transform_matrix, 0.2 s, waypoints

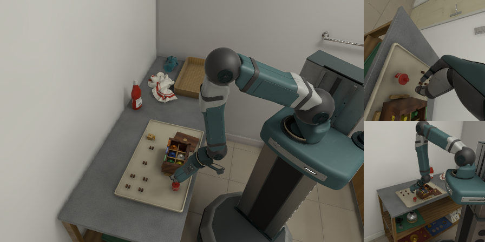R 360 -274 107, -10 -53 -84, 99 -2 -11, 5, tips 16 33 124, 15 62 126, 6 44 74. Base. Camera 810 160 1047, -51 -49 -70, -74 67 6
matrix: -0.039 0.994 -0.101 0.360 0.848 -0.021 -0.529 -0.274 -0.528 -0.106 -0.842 0.107; gripper: 0.005; thumb: 0.016 0.033 0.124; index: 0.015 0.062 0.126; middle: 0.006 0.044 0.074
base: 0.000 0.000 0.000

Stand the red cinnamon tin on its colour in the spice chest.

matrix: -0.040 0.994 -0.102 0.364 0.852 -0.019 -0.524 -0.269 -0.522 -0.108 -0.846 0.091; thumb: 0.016 0.032 0.124; index: 0.015 0.062 0.125; middle: 0.006 0.044 0.073
base: 0.000 0.000 0.001
